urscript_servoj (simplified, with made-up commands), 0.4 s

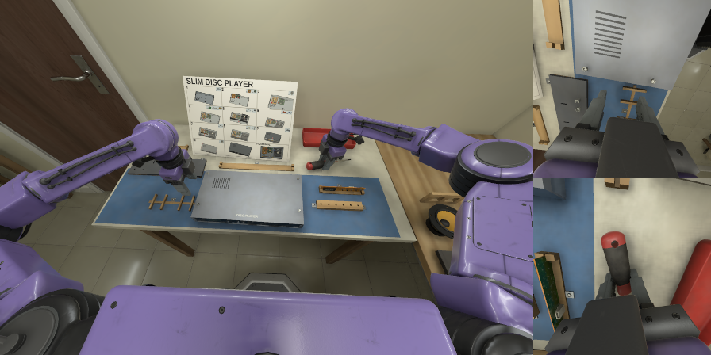R joints 102 33 58 74 -46 -80 -50, 596 -218 15, -2 6 -100, 96 28 0, 29. L joints 83 71 97 120 -56 -111 -7, 433 276 85, 0 0 -100, -100 3 0, 55. Torso joints 664. Base. Head 2 55. Camera 122 3 589, 57 2 -82, 4 -100 0
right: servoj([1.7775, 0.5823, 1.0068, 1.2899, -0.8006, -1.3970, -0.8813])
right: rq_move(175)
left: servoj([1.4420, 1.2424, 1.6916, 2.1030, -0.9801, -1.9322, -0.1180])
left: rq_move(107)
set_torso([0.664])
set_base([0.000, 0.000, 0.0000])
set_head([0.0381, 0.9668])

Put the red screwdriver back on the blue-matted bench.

right: servoj([1.7823, 0.5886, 1.0046, 1.3032, -0.8118, -1.3858, -0.8780])
right: rq_move(135)
left: servoj([1.4418, 1.2416, 1.6912, 2.1019, -0.9804, -1.9319, -0.1184])
left: rq_move(175)
set_base([0.000, 0.000, 0.0004])
